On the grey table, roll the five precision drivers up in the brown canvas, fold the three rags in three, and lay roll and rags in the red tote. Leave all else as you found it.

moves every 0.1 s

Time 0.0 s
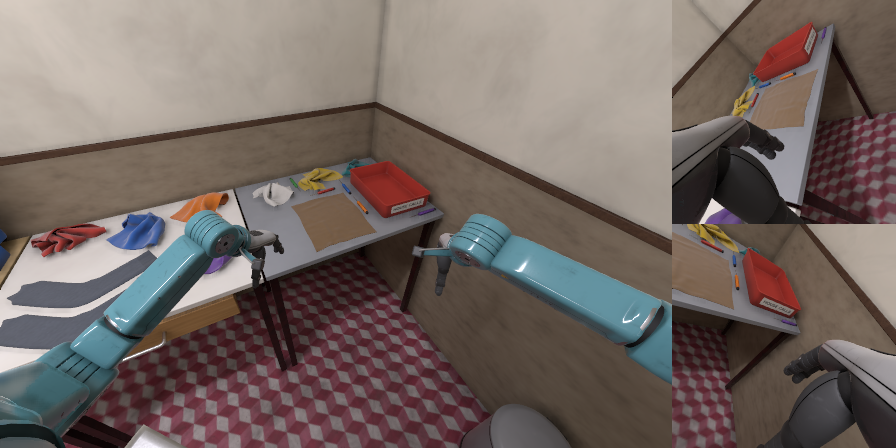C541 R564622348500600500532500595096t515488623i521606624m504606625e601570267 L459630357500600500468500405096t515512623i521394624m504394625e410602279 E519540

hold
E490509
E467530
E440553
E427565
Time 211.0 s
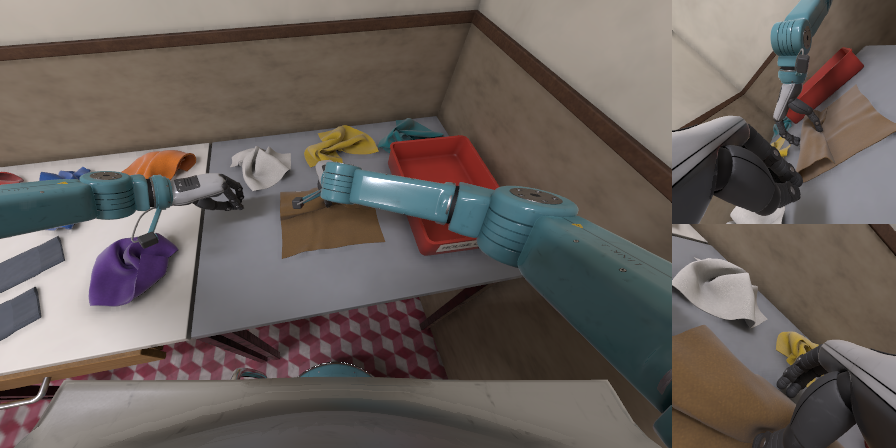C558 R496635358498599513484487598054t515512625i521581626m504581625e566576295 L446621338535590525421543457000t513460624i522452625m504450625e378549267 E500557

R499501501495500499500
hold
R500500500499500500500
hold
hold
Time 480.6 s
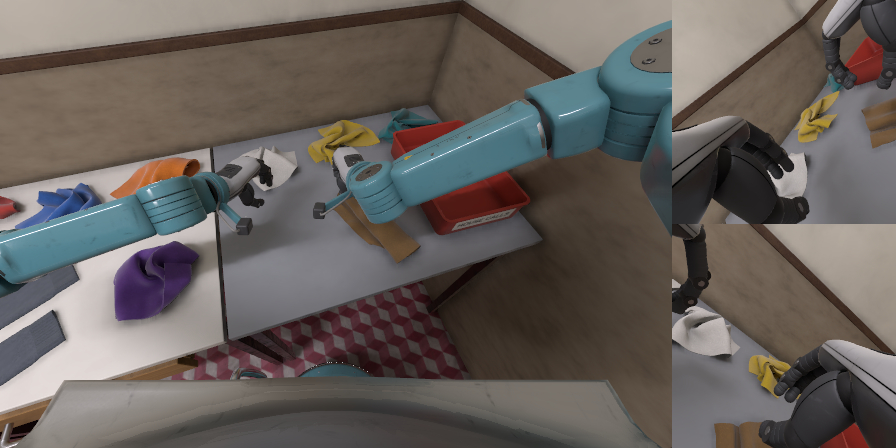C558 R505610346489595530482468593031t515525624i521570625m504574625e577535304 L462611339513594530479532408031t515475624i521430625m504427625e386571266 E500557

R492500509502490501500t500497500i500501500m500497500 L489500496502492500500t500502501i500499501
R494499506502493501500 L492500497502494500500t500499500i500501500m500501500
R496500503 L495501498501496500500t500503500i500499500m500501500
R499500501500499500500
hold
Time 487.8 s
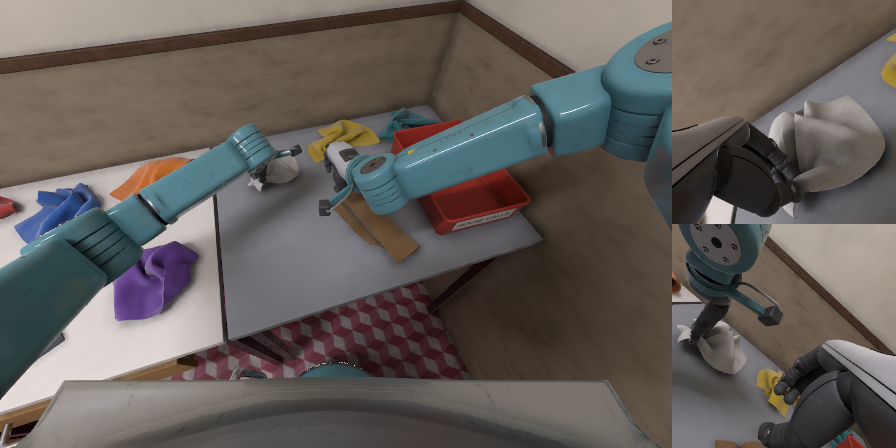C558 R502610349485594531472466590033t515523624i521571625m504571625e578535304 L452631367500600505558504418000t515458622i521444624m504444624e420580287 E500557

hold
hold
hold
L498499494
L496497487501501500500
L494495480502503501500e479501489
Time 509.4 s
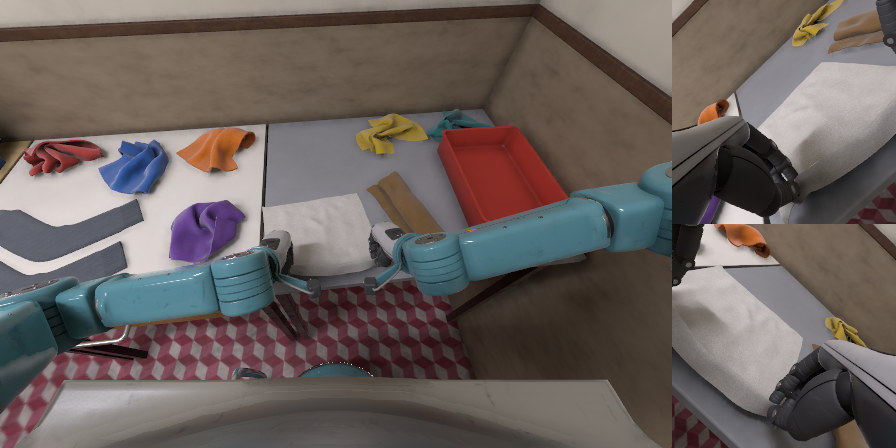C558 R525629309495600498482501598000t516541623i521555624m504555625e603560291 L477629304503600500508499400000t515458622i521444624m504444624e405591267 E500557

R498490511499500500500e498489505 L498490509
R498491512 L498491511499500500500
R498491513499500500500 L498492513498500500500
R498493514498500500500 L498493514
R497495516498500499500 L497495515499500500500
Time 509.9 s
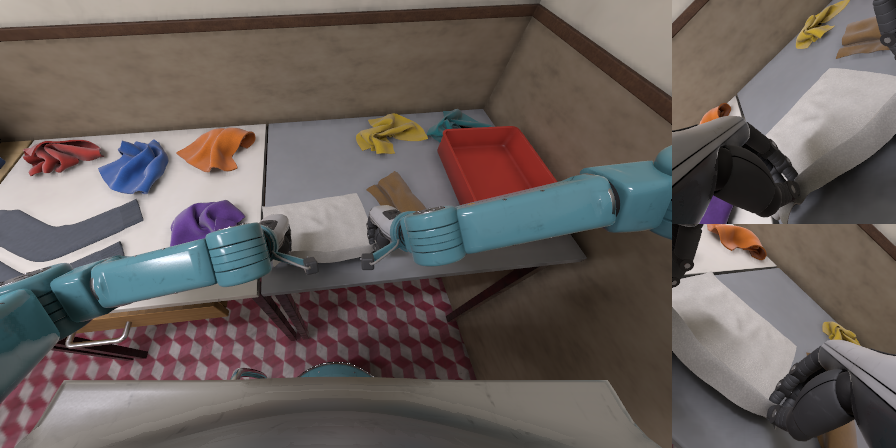C558 R524625315495600496482503598000t516541623i521555624m504555625e602555293 L476624310503600497508497400000t515458622i521444624m504444624e405588271 E500557

R497497516498500499500 L497498515498500500500
R497501515498500500500 L497502515
R497504515 L497504515498500499500e498494505
R497506514499500500500 L498507514
R498508513e493498504 L497508513499500500500
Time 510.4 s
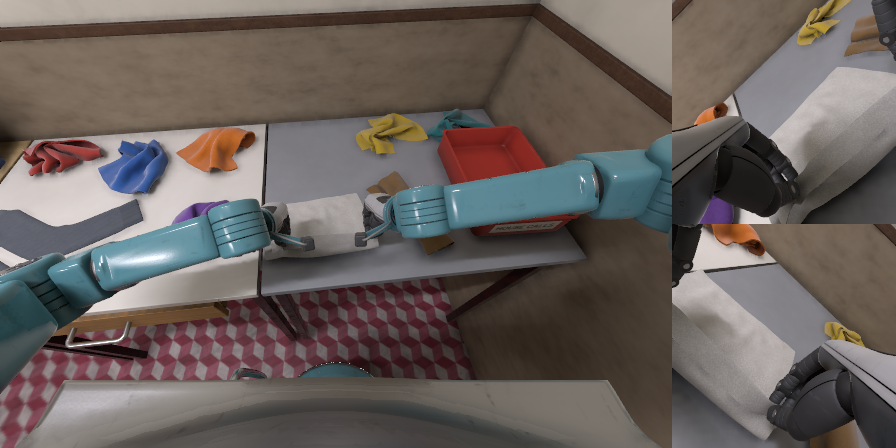C558 R522626323496600493482506598000t516541623i521555624m504555625e599554295 L474626317504600494508493401000t515458622i521444624m504444624e405586273 E500557

R498509511499500500500e494500503 L498509510499500500500
R499509509499500500500 L499509508
R499509505 L499509506
R499507504 L499507504500500500500
R500504502 L499504502
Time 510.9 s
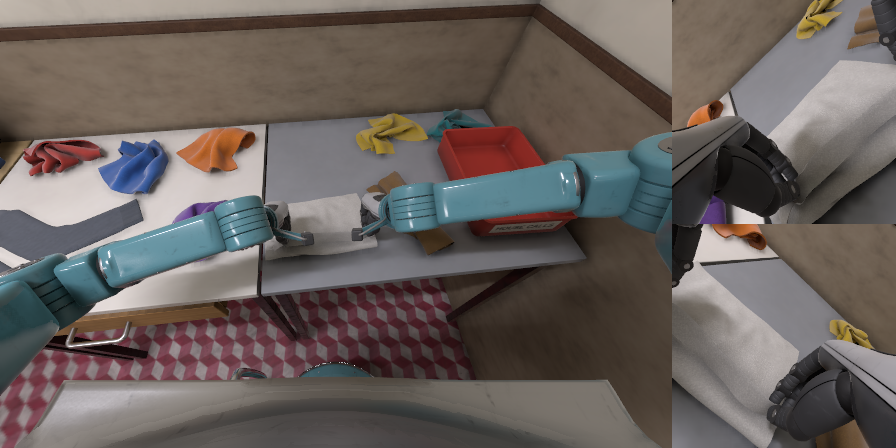C558 R522631327496600492481507598000t516541623i521555624m504555625e597555296 L474631321504600493508492401000t515458622i521444624m504444624e405586273 E500557

hold
hold
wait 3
R500500500499500500500
hold
hold
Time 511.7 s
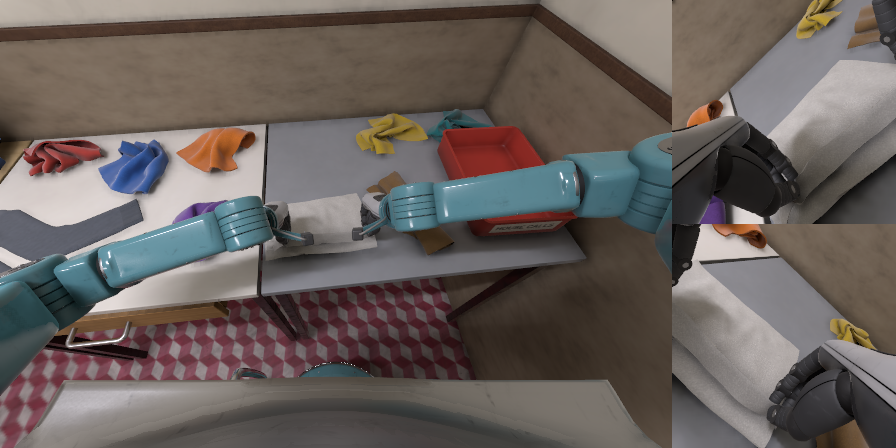C558 R522631327496600491482508598000t516541623i521555624m504555625e597555295 L474631321504600493508493401000t515458622i521444624m504444624e405586273 E500557

hold
hold
hold
hold
hold
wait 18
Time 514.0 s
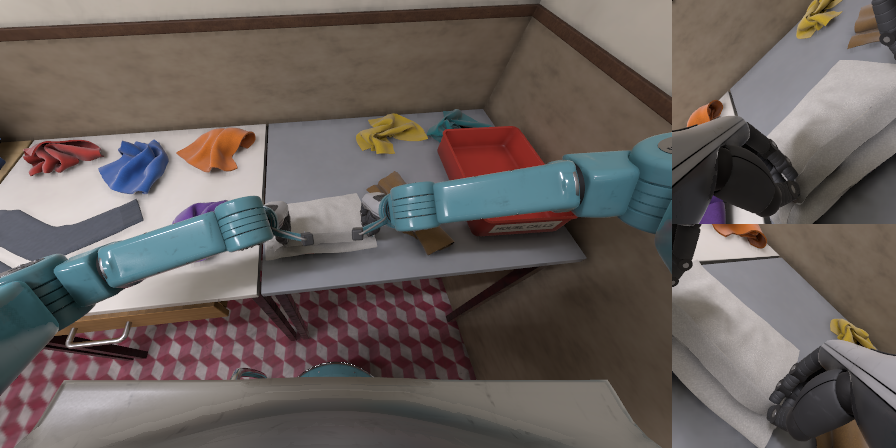C558 R522631327496600491481508598000t516541623i521555624m504555625e597555296 L474631321504600493508493401000t515458622i521444624m504444624e405586273 E500557

hold
hold
hold
hold
hold
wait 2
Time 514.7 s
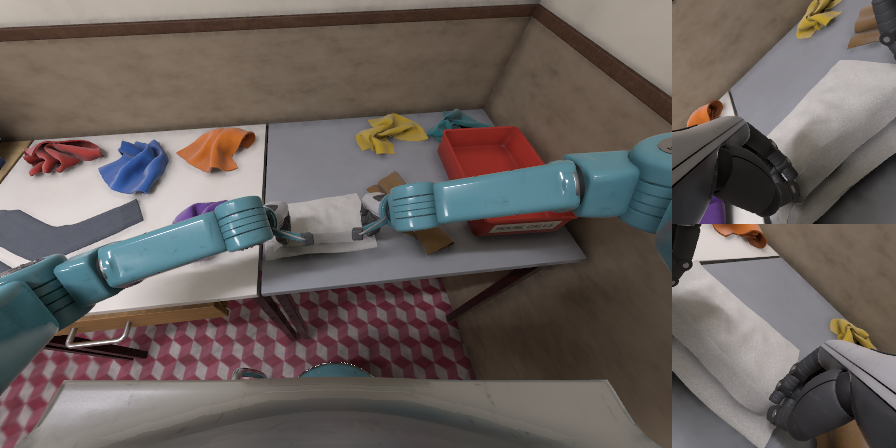C558 R522631327496600491481508598000t516541623i521555624m504555625e597555296 L474631321504600493508493401000t515458622i521444624m504444624e405586273 E500557

Ri499496499
hold
hold
hold
Rm500498499
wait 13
R499503502501500500500 L501503499
R499506504 L501506497
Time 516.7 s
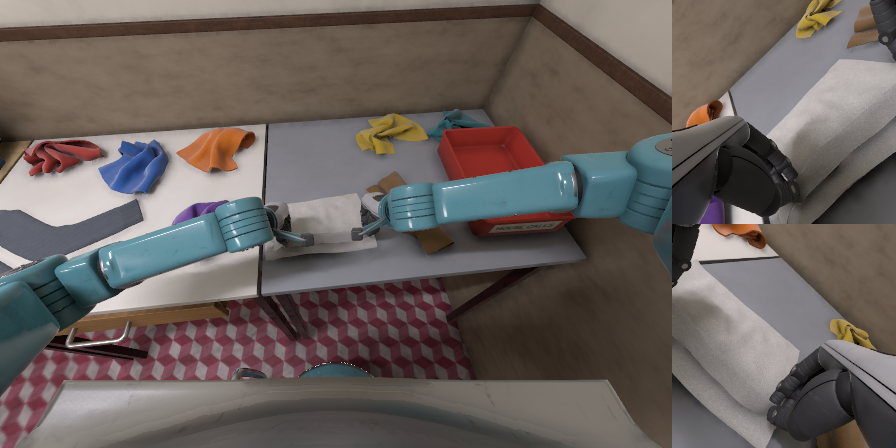C558 R522632327496600492482507598000t515541623i521555625m504554624e597555296 L474632321504600493508493401000t515458622i521444624m504444624e405587273 E500557

R499508505 L500508497
R499508506 L500508497501500500500
R499507506 L500507497
R499506505 L500506497
hold
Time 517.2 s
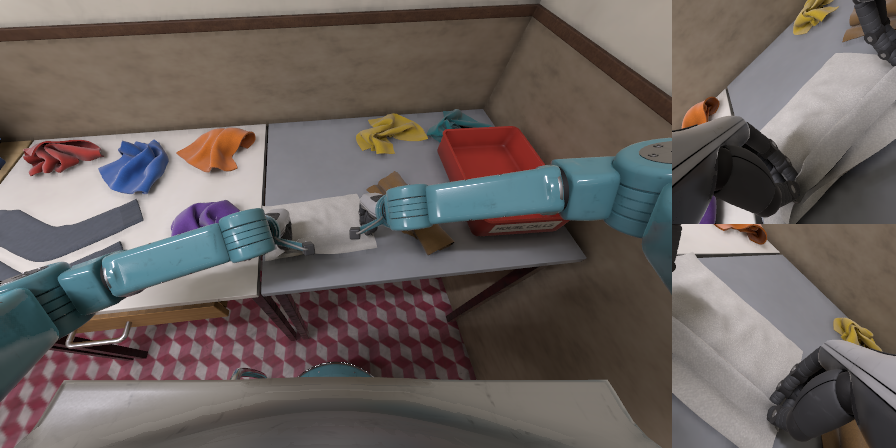C558 R521635330496600492481507598000t515541623i521555625m504554624e595557296 L474635319504600494508493401000t515458622i521444624m504444624e405588271 E500557

R500501501
Ri500495498
hold
Li500504499
Rt500503499i500498499m501500500 Lt501499499i500502499m500501500
Rt500497501i500501501m500503501 Lt500504501i500499500m500498501
Rt500494502i500504501m500505501 Lt500507502i500496501m500497501
Rt500492502i500505501m500506501 Lt500509502i501494501m500495501
Rt500492501i500506500m500506500 Lt500508501i501494501m500495500
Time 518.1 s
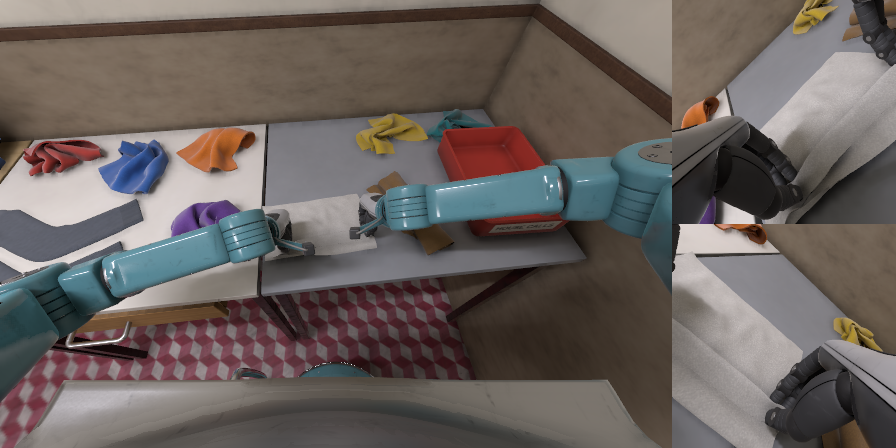C558 R521635330496600492481507598007t515536624i521558625m504559625e595558296 L474635319504600494508493401008t515464624i521441625m504441625e405588271 E500557

R500499500t500497500i500502500m500502500 L500499500t500504500i500497500m500497500
R500498500t500495500i500505500m500505500 L500498500t500505500i500496500m500495500
R500496500t500498500i500502500m500502500 L500496501t500503500i500498500m500497500
R500493502t500494500i500506500m500506500 L500493502t500506500i500495500m500495500
R499490505t500498500i500502500m500501500 L500490505t500503500i500497500m500498500
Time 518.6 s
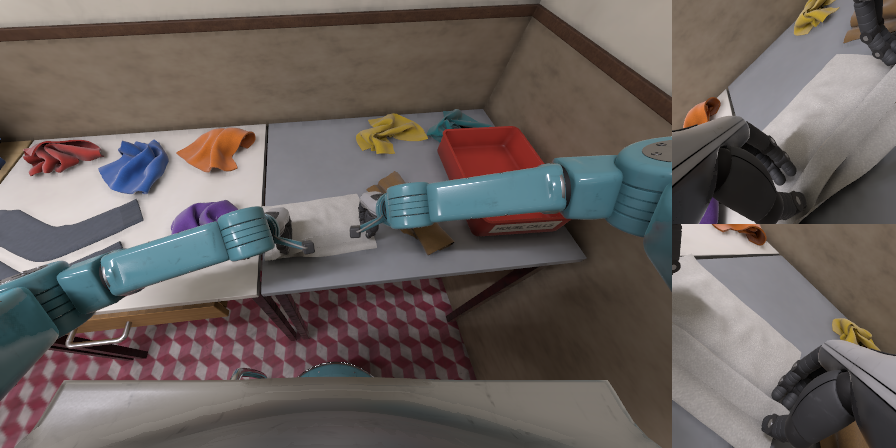C558 R521634330496600492482507598019t515530624i521564625m504564625e595557296 L474634319504600494508493401021t515471624i521436625m504435625e405588271 E500557

R499487507t500493500i500506500m500506500 L500487507t500506500i500494500m500494500
R499485508t500498500i500502500m500502500e499488504 L499485508t500502500i500497500m500497500
R499485507t500495500i500505500m500505500e500488503 L499485507t500504500i500496500m500496500
R499486507e499490502 L499486507
R500491504i500502500e500494501 L500491505
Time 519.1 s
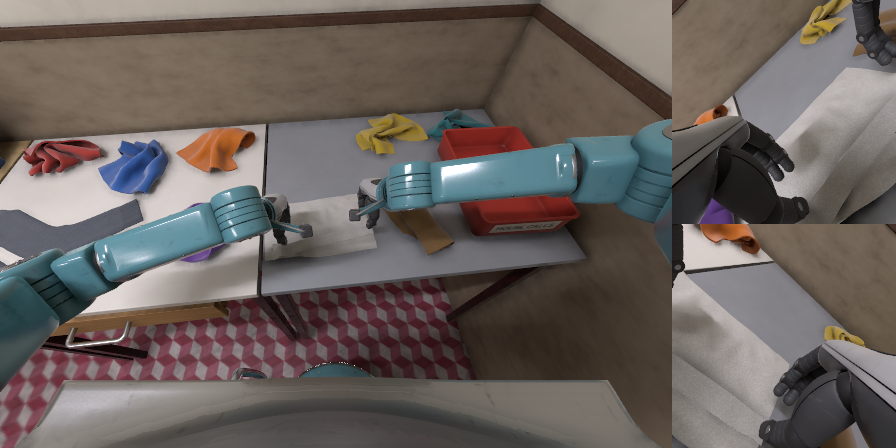C558 R521626334496600492482507598031t515524624i521570625m504570625e595552297 L473626323504600494508493401032t515476624i521430625m504430625e405585275 E500557

L500497501
R500500500
hold
R500500499501500500500t500501500i500499500m500499500 L501500500t500499500i500501500m500501500
R499501496502499500500 L505501498502501500500t501496500i500502500
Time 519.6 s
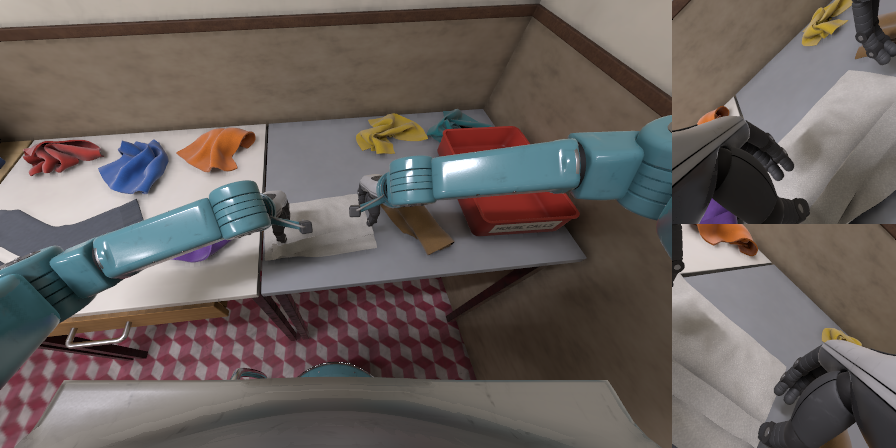C558 R521625334496600492481507598033t515523624i521571625m504571625e595551297 L474625324504600494508493401033t515477624i521429625m504429625e405585275 E500557

R498503491503499501500t500502500i500497500m500497500 L509501495504502500500t500498500i500501500m500502500
R497504487505498502500t500504500i500498500m500499500 L513502492506503499500t500499500m501500500
R496505485507498502500t501508498i500496499m500498499 L516504490507503499500t500496500i500503500m500502500
R496507485506498502500t500501500i500499500m500499500 L516508490507503499500i500504500m500504500
R497510486505498501500t500502500i500497500m500498500 L515509491506503499500i500504500e506507496
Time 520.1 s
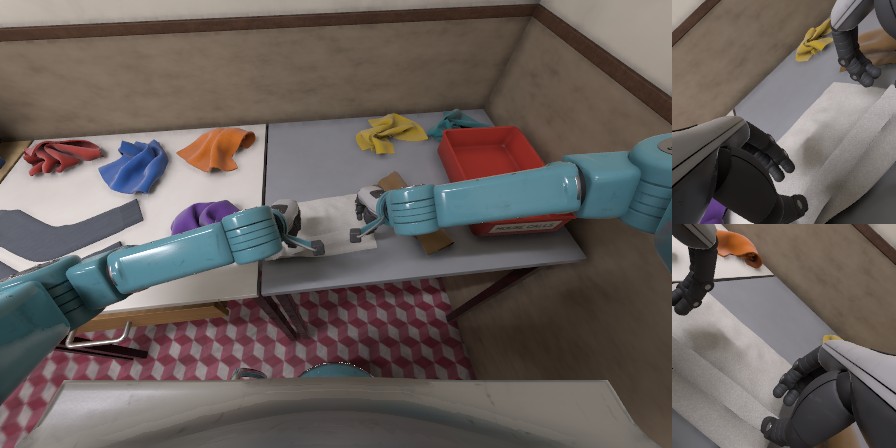C558 R519627328493600501478497598023t516529624i521567625m504568625e597556295 L480627320505600504503504400025t515472624i521433625m504432625e408589273 E500557

R498511488504498501500t499498501i500500501m500499501 L511511492504502499500t500497500i500504500m500504500e504505496
R498512491503499501500t500502500i500497500m500496500 L507512494503501499500t500497500i500504500m500504500e502505496
R500513495m500499500 L503513495t500497500i500504500m500504500
R500513497t500507498i500495498m500498499 L501514497t500499500i500501500m500501500
R501511498t499500500i500499500m500499500e499504499 L500513498t500495499i500503499m500501500
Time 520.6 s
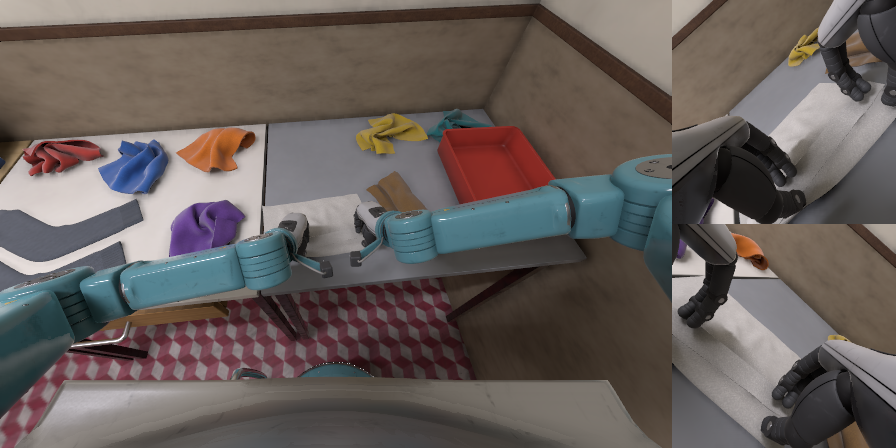C558 R519634324492600506477493597019t515530624i521564625m504566625e597561293 L484634317506599508501508400016t516468624i521438625m504438625e409591271 E500557

R500509499t500501500i500499500e497502500 L500510499t500501500i500499500m500499500
R500505501t500498501i500501501 L500506501
R499502503499500500500t500496500i500503500m500502500 L500502503499500500500t499506501i500495501m500497501
R499501504t500495500i500505500m500504500 L500500504498500500500m500497500
R499501504499500499500t500496500i500504500m500503500 L500500504t500505500m500497500
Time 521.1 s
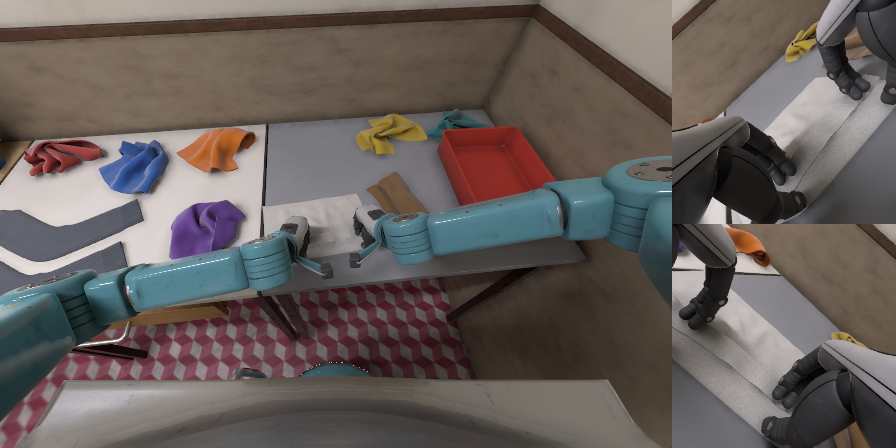C558 R518637325492600505477493597022t515528624i521565625m504566625e596562294 L484637318506600507501507400020t515470624i521435625m504435625e410592271 E500557

R499500503t500494500i500506500m500507500 L500500504499500500500t500505500i500495500m500496500
R499500503499500500500t500495501i500503501m500506501 L500500504499500500500i500497500m500498500
R500500503t500492501i500506501m500510501 L500500504499500500500t500506500i500493500m500495500
R500500503499500500500t500497500i500503500m500506500 L500500503499500500500t500502500i500495500m500498500
R499500503t500493500i500506499m500509500 L500500503t500505500i500491499m500494500
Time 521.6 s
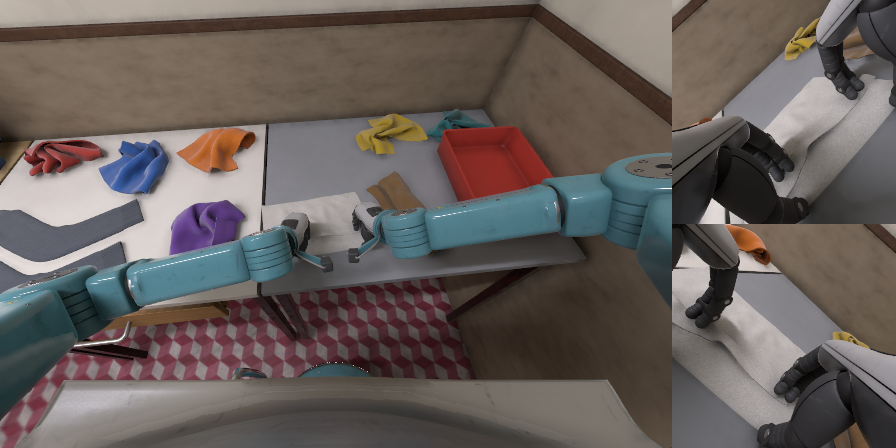C558 R518637327493600503477495597038t515520625i521573626m504575625e595561294 L484637320506600505501505400032t515477624i521429625m504430625e410591272 E500557

R499500504t500499500i500501500m500504501 L500500503499500500500t500502500i500498500m500497500
R499500504499500500500t500494500i500506500m500508500 L500500503t500506500i500496500m500493500
R499500504t500497500i500503500m500505500 L500500504t500503500i500500501m500497500
R499500503t500494500i500507500m500509500 L500500504t500507500i500495500m500494500
R499500503t501498500i500502500m500504500 L500500503499500500500t500502500i500498500m500498500
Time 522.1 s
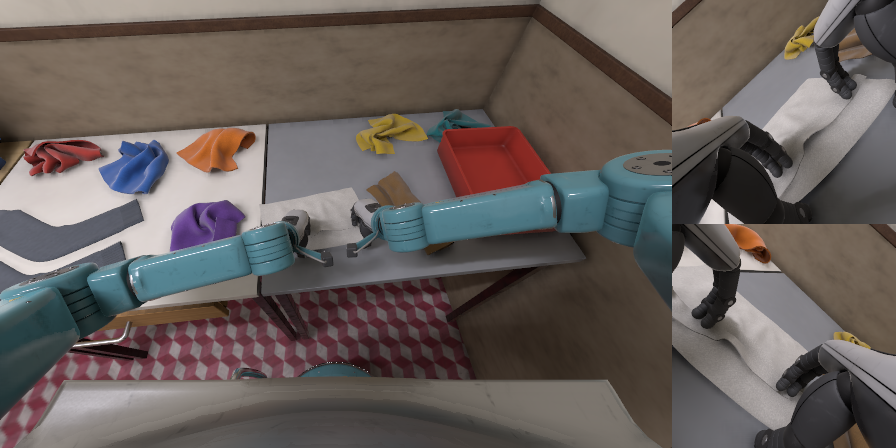C558 R518637328493600502477496597051t515515624i521579625m504584625e594561295 L484637322506600504501504400043t515482624i521424626m504424625e411591272 E500557

R499500503t501494500i500506500m500507500 L500500503t500507500i500494500m500494500
R500500503t500497500i500503500m500503500 L500500503t500502500i500499500m500498500
R500500503499500500500t500493500i500507500m500506500 L500500503t500507500i500494500m500493500
R499500504t500496500i500503500m500503500 L500500503t501502500i500499500m500498500
R499501504t500493500i500506500m500506500 L500500504t501507500i500493500m500493500
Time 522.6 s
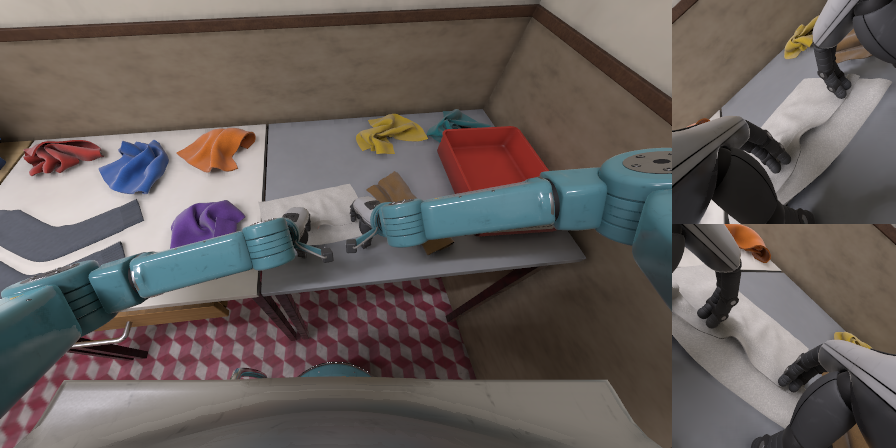C558 R517636330493600501477497597066t515508625i521586626m504591625e594561295 L484637323506600503501503400057t515489624i521418626m504417625e411591273 E500557

R499500503t500497500i500502500m500503500 L500500504t500502500i500498500m500498500
R499495502m500501500 L500495502t500503500i500497500m500497500
R500491501t500502500i500498500m500499500 L500490501t500499500i500501500m500501500
R500489501m500495500 L499488501
R500488501t500503500i500497500m500495500 L499489501t500497500i500502500m500503500
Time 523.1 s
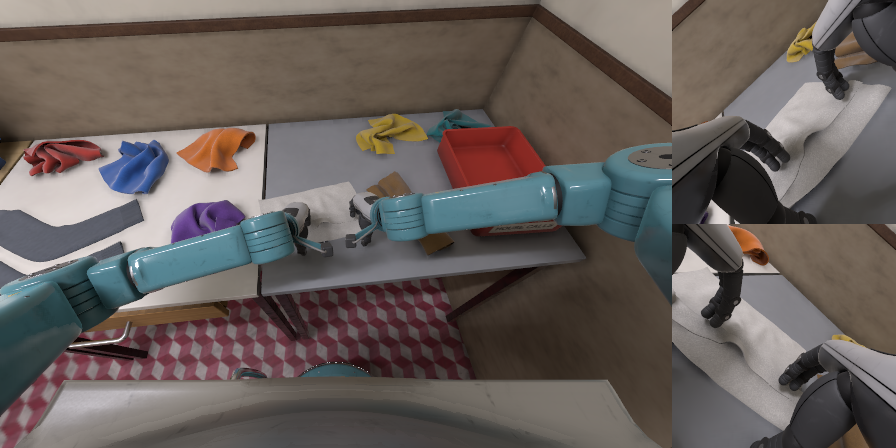C558 R517634331493600501477497597070t515506625i521588626m504593625e594559296 L484634324506600503501503400062t515492624i521415626m504415625e411590274 E500557

R500488501m500495500e501490503 L500489501t500496500m500501500
R500489501t500501500i500500499m500499500 L500489501t500498500m500501500
R500493501t500505500i500497500m500499500 L500493501t500497500i500502500m500501500
Rt500501500i500499500m500498500 Lt500501500i500501500
Rt500502500i500498500 Lt500501500
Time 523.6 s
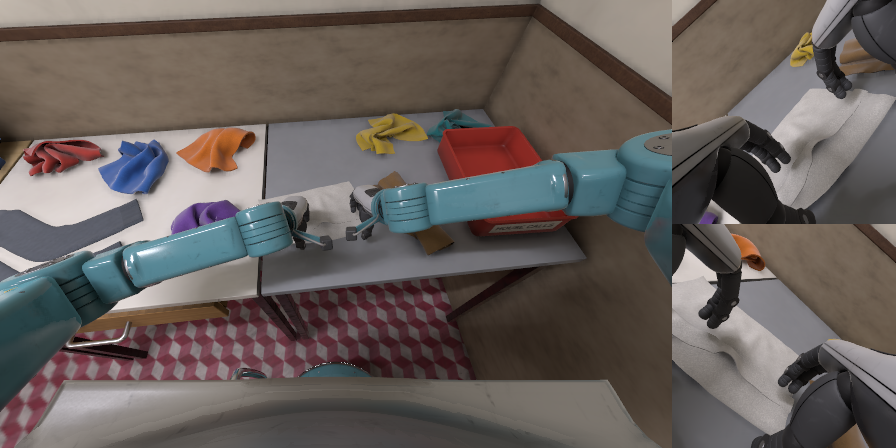C558 R517629332493600501477497597061t515510625i521584625m504587625e594555297 L484629325506600503501503400056t515488624i521417626m504417625e411588275 E500557

Rt500498500i500501500m500498500
Rt500500499i500499500m500498500 Lt500499500
R499500503500499499500t500502500i500498500m500499500 L497499502500498500500t500495500i500503500m500502500
R497499506t500507500i500495500m500498500 L494498504500496501500t500498500i500502500
R496497509500498500500t500502500i500498500m500496500 L491497506500493501500t500498500m500501500
R495497512501498500500t500504500i500498500m500498500 L490496507500492500500t500494500i500504500m500503500e499497503
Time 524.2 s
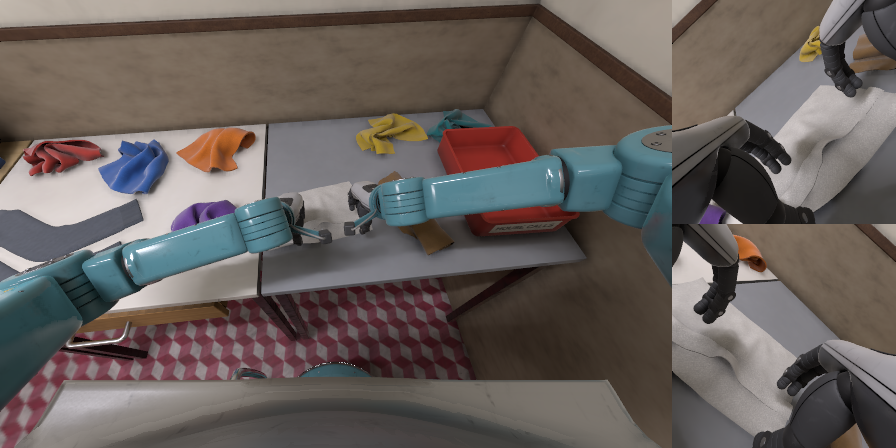C558 R516628334494600501475497597054t515513624i521581625m504583625e593555297 L481628326505600504509503400052t515486624i521419626m504419625e411588276 E500557

R495497514501497500500t500501500i500498500m500498500 L488497508500491500500t500497500m500504500
R495497514t500504500i500495500m500495500 L486498509500491501500t500497500i500503500m500502500
R495498514500498500500t500504500i500495500 L486498510500492501500i500502500m500502500
R495499514500498500500t500504500i500495500m500495500 L487498510500493501500t500496500i500506500m500505500
R495499513t500504500i500495500m500495500 L487499509500494501500
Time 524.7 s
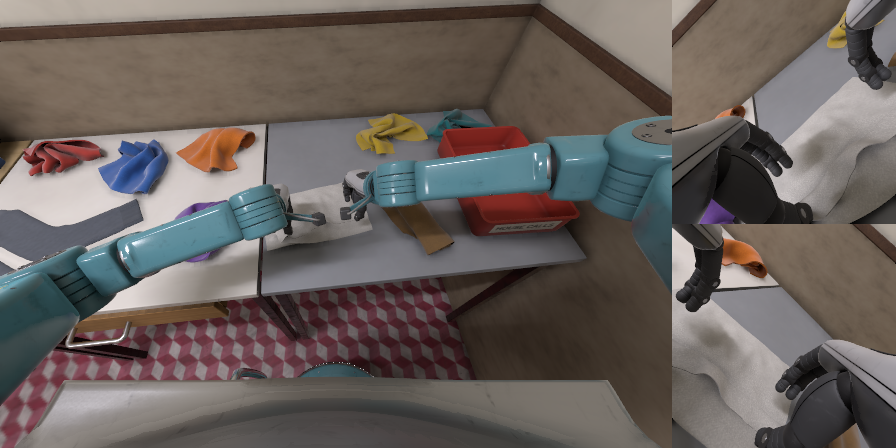C558 R513627342494600501471497596043t515518624i521575625m504577625e590553299 L474627331504600504523503403041t516481624i521426626m504424625e410587276 E500557

R496500513501499500500t500504500i500495500m500495500 L487500508500495500500t500496500i500506500m500505500
R496501512i500495500m500495500e492497503 L486500508500497500500t500496500i500504500m500505500
R496502512t500504500i500495500m500495500 L486501508t500496500i500505500m500505500
R496505513t500504500i500496500m500495500 L486504509t499496500m500505500
R496510512t500504500i500495500m500495500 L486509508t499496500i500504500m500505500
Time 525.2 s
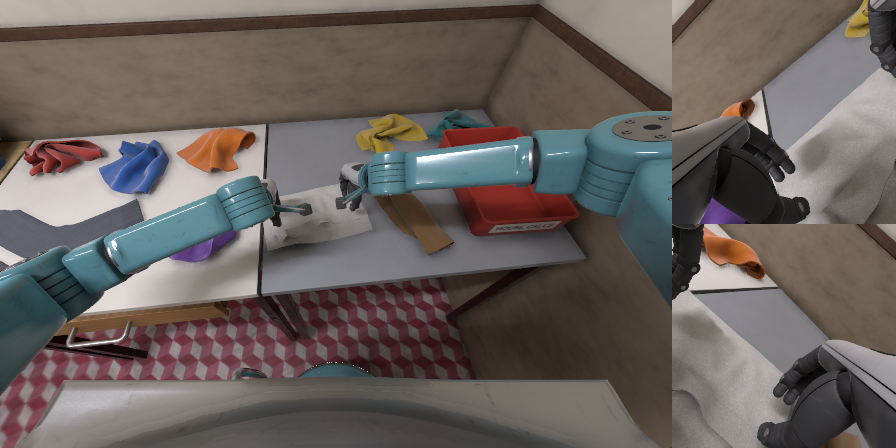C558 R511629349494600502470496595030t516523624i521568625m504570625e585553301 L467628336503600504526503404028t515476624i521433626m504432625e407586275 E500557

R497513508t500504500m500495500 L489512507t500495500m500504500
R499513504t499504500i500498500m500496500 L492514504t500497499i500503499m500501499
R500513502t500501500i500499500m500499500 L496515502t501493498i500505498m500502499
R500512501500500500500t500505499i500497499m500499499 L499514500t500499500i500501500m500501500
R500510500t500502500i501500500m500499500 L501512500i500499501e501502500
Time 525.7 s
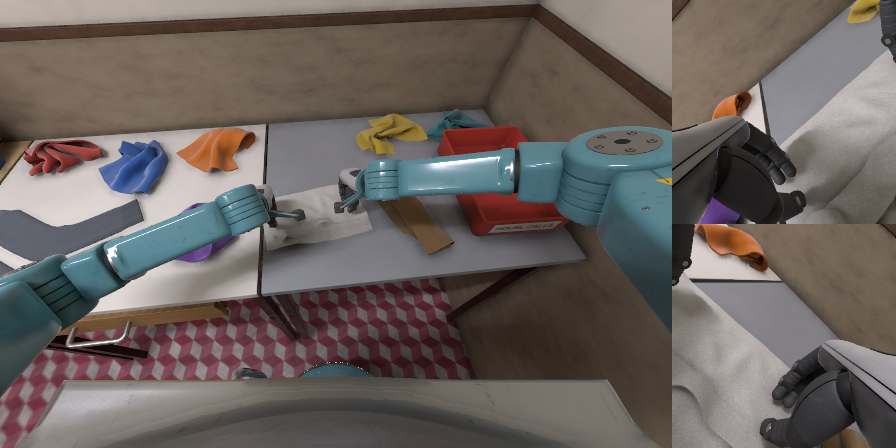C558 R510636350494600502470497595021t515528624i521563625m504565625e582558300 L464635337503600504526503404019t516470624i521437625m504435625e405587273 E500557

R500507500t500503500i500499500 L501509500m500500501
R500505500t500505499i500497499m500498500 L500505500i500499500
Rt499500500i500501500m500500501
Rt500499500m500501500
Rm500501500
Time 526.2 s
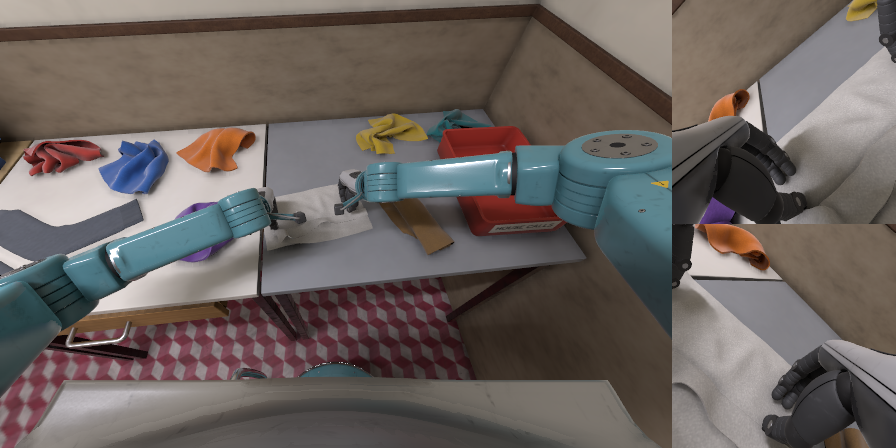C558 R510637351494600502470496595019t515531624i521564625m504565625e582559300 L464637337503600504526503404021t515471624i521436625m504435626e406587273 E500557

Rt500502500i500498500m500499500 Lt500496499i500503499m500502499
Rt500506499i499495499m500497499 Lt501492498i500505499m500503499
Rt501509498i499494498m500496499 Lt501490497i500507498m500504498
Ri500495499 Lm500503499
Rm500498499
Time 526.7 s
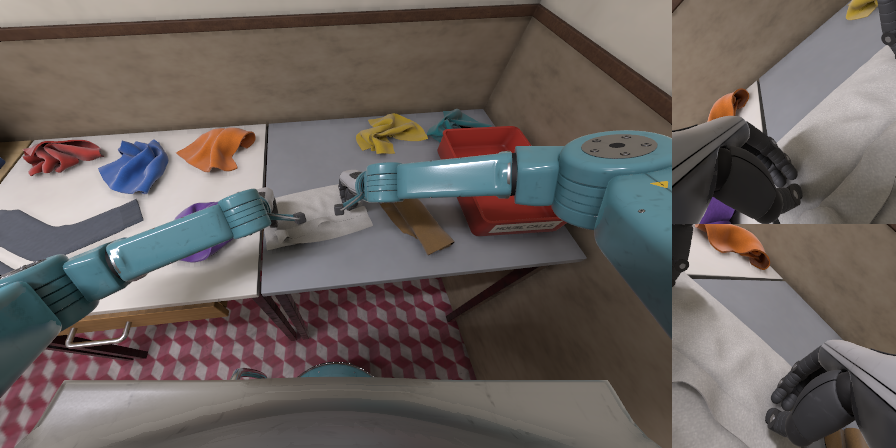C558 R510637351494600502470496595006t516539622i521558624m504561624e582559300 L464637337503600504526503404006t516462621i521442623m504439624e406587273 E500557

Rt500503499i500498500m500498500 Lt500498500
Ri500498500
Rt500502500 Lm500501500
Rt499492502i500504501m500503501 Lt500498500i500501500
Rt499496502i500502501m500501501 Lm500501500
Rt500501500i500499500m500499500 Lm500501500
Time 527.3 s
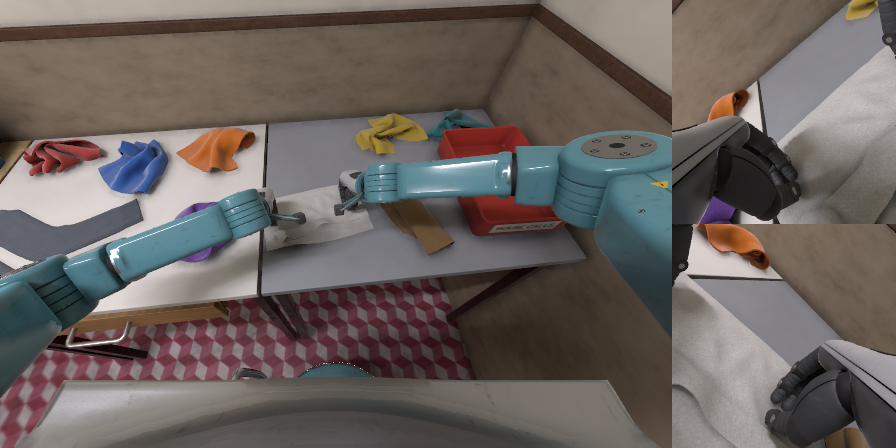C558 R510637351494600502470496595008t516537623i521559625m504560624e582559300 L464637337503600504526503404002t516459622i521444623m504440624e406587273 E500557

Rt500506499i500495499 Lt500499500i500502500m500502500
Rm500498500 Lt500499500
Rt500504499m500498500
Rt500503499i500498499 Lt500498500m500501500
Li500501500m500501500
Rm500499500
Lt500498499i499502500m500502500
hold
Li500503499
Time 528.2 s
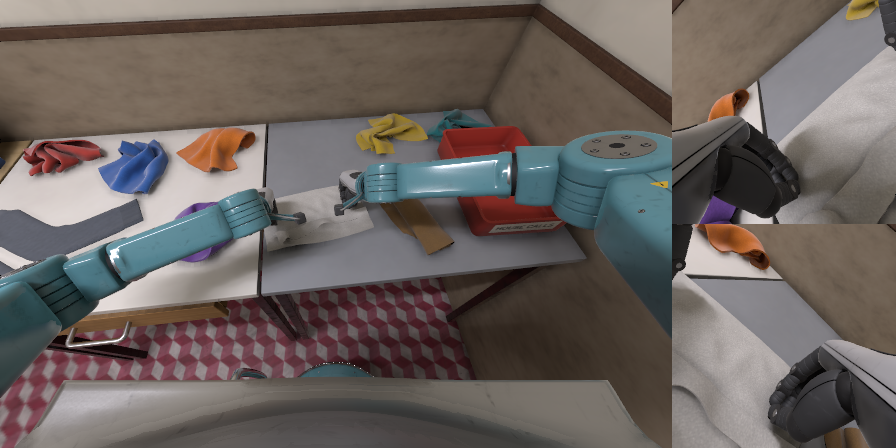C558 R510637351494600502470496595000t516543622i521554623m504557624e582559300 L464637337503600504526503404000t516457622i521446623m504444624e406587273 E500557

hold
Lt500498500
Li500502500
hold
Lt500497499m500501500
R500498499 L500498500i499503499m500502500
R500493499 L501492500
R501488499m500499500e503489502 L501488500t500497499
R501486498 L501486500i500503499
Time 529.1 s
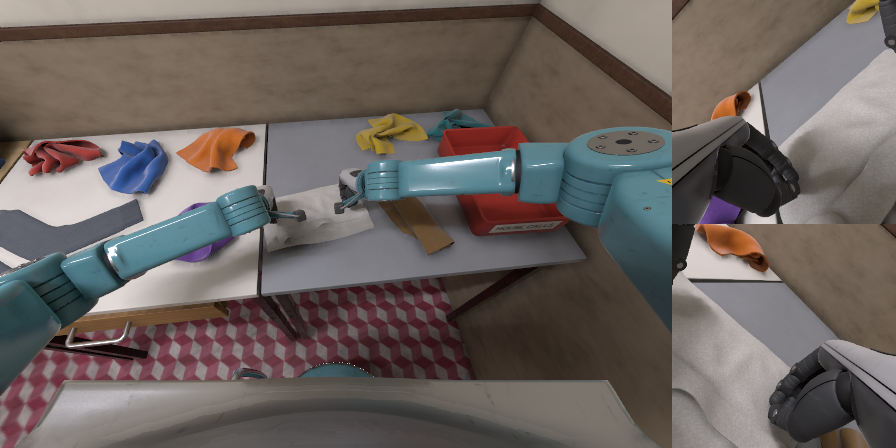C558 R510635350494600502470496595000t516543622i521554623m504557624e583557300 L464635337503600504526503404000t516457622i521446624m504446624e405586273 E500557

R502485498t500493503i500504502m500501501 L501486500t499506502i501498501m500499501
R502486498t500497503i500501502m500497501 L501487499t500502502i501501501m500502501
R501489499 L501489499m500503501
Rt500503501i500497501m500496501 Lt500498501i500503501m500504501
R500498500t500505500i500495500m500495500 Lt500497500i500504500
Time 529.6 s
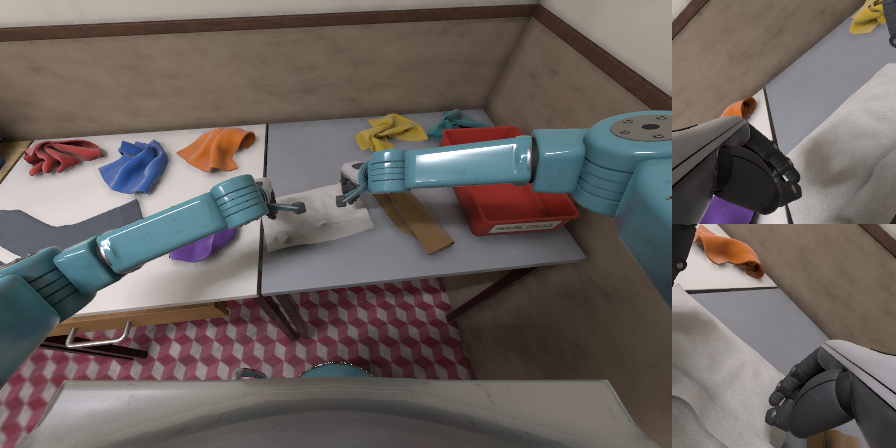C558 R511629349494600502470496595000t515540625i521555626m504554625e585553301 L464628337503600504526503404000t515459624i521447626m504448625e405585275 E500557

Rt500503500m500499500 Lt500497499i499503499m500501499
Rt500505498i500496498m500498499 Lt501492497i499506497m500503498
Rt501509497i499494498m500497499 Lt501490497i499506497m500503498
Rm500497499 Lt501493498i500505498m500502499
R500502501t500503499i500499499m500501500 L500501500t501499499i500500499m500497500
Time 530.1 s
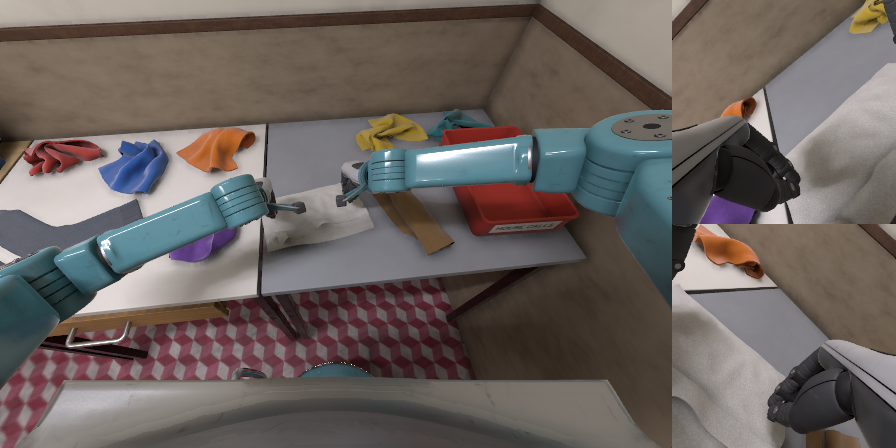C558 R511628349494600502470496595000t515543624i521553626m504550625e585553301 L465629337503600504526503404000t515457624i521448625m504450624e405585275 E500557

R499503502t500497500i500502499m500504500 L500503500t501504500i500497500m500495501
R498504503t500489500i500510500m500509500 L499505500500499500500t500512500i500489500m500488501
R498505503t500495500i500503500m500504500 L499505500t500506501i500496501m500494501
R499505503501501499500t500491500i500507500m500508500 L499505500501499500500t500509500i500492500m500492500
R499505503t500496500i500502500m500504500 L500504500t500504500i500497500m500497500
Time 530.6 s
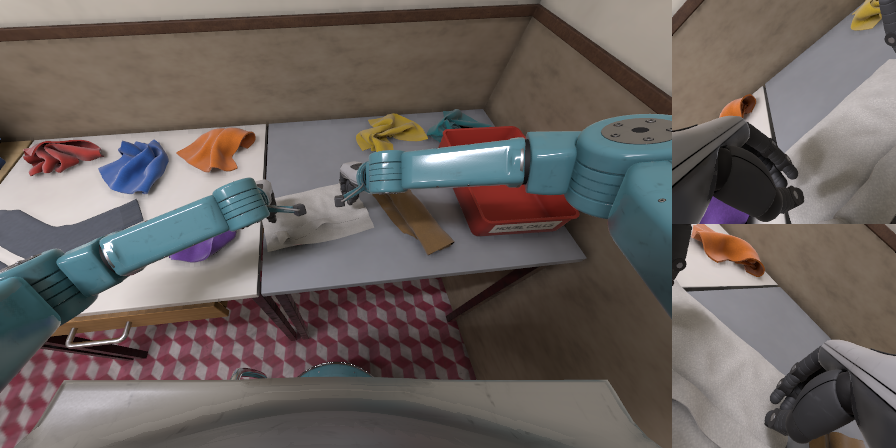C558 R510631351494600502470496595007t515536624i521559625m504558625e583555301 L464631337503600505527504404010t515466624i521441626m504441625e405586274 E500557

R499504503t500491500i500508500m500509500 L500504501t500509500i500492500m500492500
R499504502t500497500i500503500m500503500 L500504501500499500500t500503500i500497500m500497500
R500506501t500493500i500507500m500507500 L500506500t500507500i500493500m500493500
R500508500t500494500i500506500m500506500 L500507500t500506500i500494500m500494500
R500509500 L500509500i500495500
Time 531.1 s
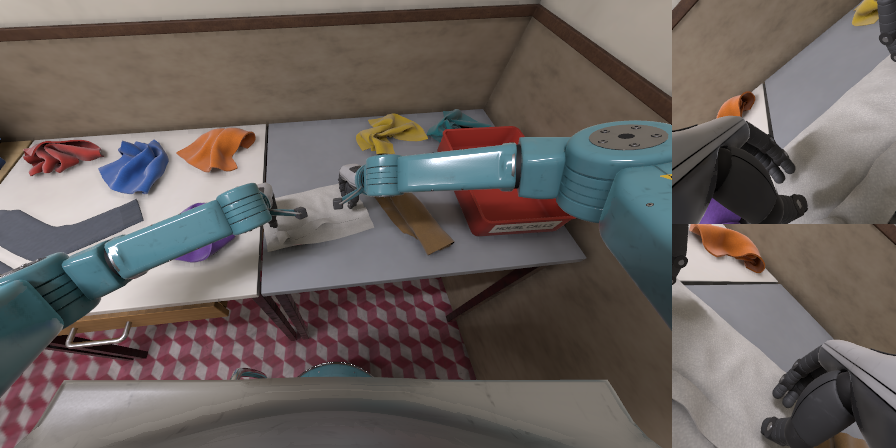C558 R510634352495600503471496596026t515527624i521567625m504567625e582557301 L464633337503600505529504404028t515474624i521432625m504432625e406587273 E500557

R500509500 L500509500
R500507500 L500508500
R500505500 L500506500
R500504500 L499504500
hold
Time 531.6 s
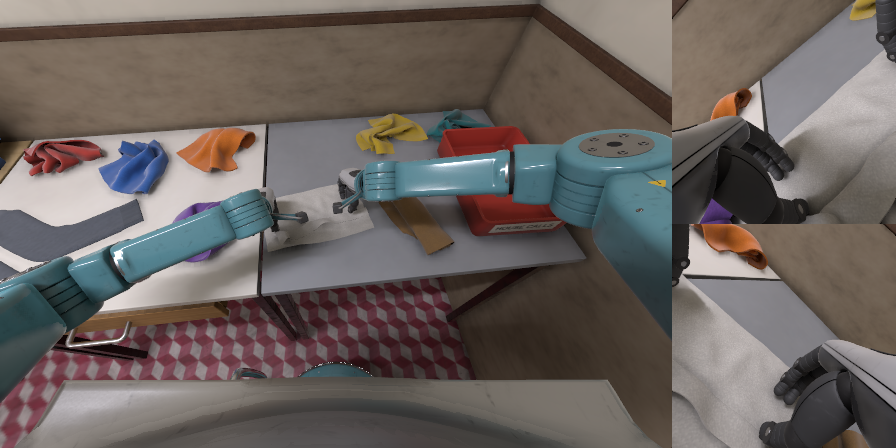C558 R510636352495600503471496596031t515524624i521570625m504570625e581559301 L464637337503600505528504404033t515477624i521429625m504429625e407588273 E500557

Rt501499500 L500502500
Rt501501500i500499500m500499500 L500502500t500499501i500501500m500502500
Rt501503500i500498500 Lt501498500i500502500m500501500
R500503500t500500501i500499500 Lt501500500i500501500
Rt501502500i500499500 Lt501497500i500501500m500501500
Rt501500500 Lt500499500i500501500m500502500
Rt501502500i500499500 Lt501499500m500501500
Rt501505499i500497499m500499500 Lt501495499i500504499m500502499
Rt501509498i500495498m500497499 Lt500501500i500499500m501500500
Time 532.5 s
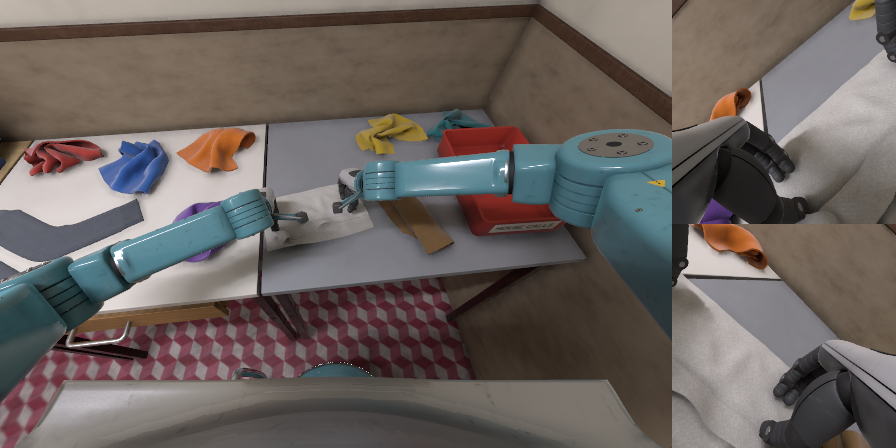C558 R510637352495600503471496596028t515526624i521568625m504569625e581559301 L464637337503600505529504404028t515475624i521432625m504432625e407588273 E500557

Rt500500501i500500501m500500501 Lt500497500i500502500m500501500
Rt500498501i500502501m500500501 Lt501495499i500503499m500502499
Rt500501500i500499500m500499500 Lt501492499i500506499m500503499
Rt500496501i501500500m500499500 Lt501492498m500504499
Rt500498501i500499500m500498500 Li500503500
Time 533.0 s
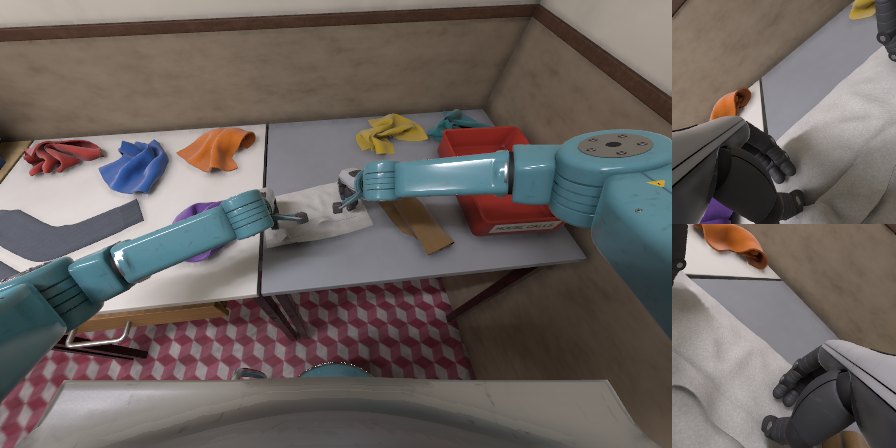C558 R510637352495600503471496596022t516530623i521566625m504567625e581559300 L464637337503600505529504404016t516467623i521437624m504435624e407588273 E500557

Rt500500501m500499500 Lt500496499i500503499m500503500
Rt500498501
Rt499500500m500499500 Lt500498500m500502500
Rt500504499i500497499m500497499 Lt500498500i500501500
Rt500501500i500497500m500496500 Li500502500m500502500
